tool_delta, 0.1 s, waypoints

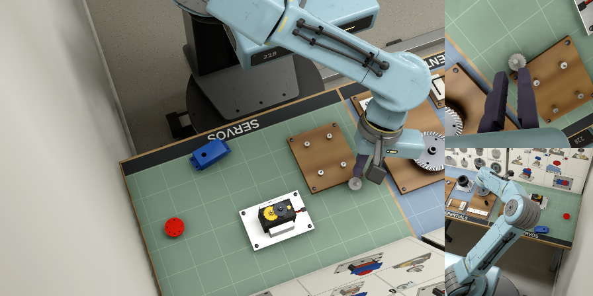R 204 911 373, -16 93 -34, -99 -15 4, 13. Camera 965, -3 91 42, 100 4 0

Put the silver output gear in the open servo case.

R500502511500500501500
